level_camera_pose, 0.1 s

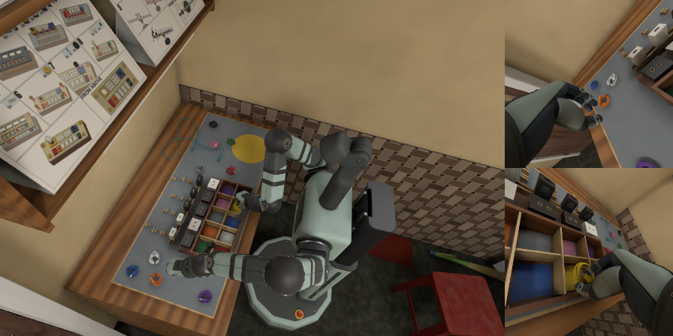R 65 1144 610, 0 100 -1, -48 1 88, 8, tips 13 24 104, 13 52 106, 6 38 54, -8 36 48. L -147 1064 307, 0 100 1, 98 0 -22, 15, tips 12 -25 104, 20 -53 105, 5 -53 105, -8 -34 55. Base. Camera 1224, 8 81 58, 99 -10 0
R516786403500600499452501588008t500500500i500500500m500500500r500500500 L463766327500600501598500478015t500500500i500500500m500500500r500500500 B500500500

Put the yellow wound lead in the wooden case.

R516787402499600498452501588000t500506499i500494498m500500501r500500502 L463766327500600500598500478015t500501500m500499500
